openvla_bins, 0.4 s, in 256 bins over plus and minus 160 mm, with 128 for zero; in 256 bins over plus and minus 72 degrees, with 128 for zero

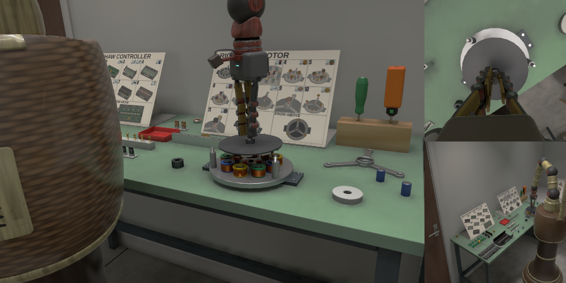R 90 -33 835, 6 95 31, 40 26 -88, 13. Base. Camera 361, -5 -95 -32

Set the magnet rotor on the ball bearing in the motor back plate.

127 134 129 128 129 128 14 128 128 128
